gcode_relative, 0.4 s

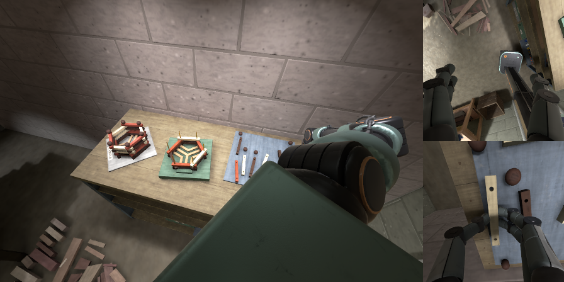R 124 -721 907, 0 0 -100, 91 42 0, 9, tips 0 -13 145, 12 13 147, -12 13 146. L 379 351 1442, 0 0 -100, 0 -100 0, 126, tips 0 75 145, 12 -74 147, -12 -74 147. Base. Head -45 50. Camera 106 -56 1683, 45 -45 -77, -71 -71 0

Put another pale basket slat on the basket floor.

T1 G91 G1 X44.1 Y5.8 Z22.7 A3.8 B0.6 C3.5 S0.0
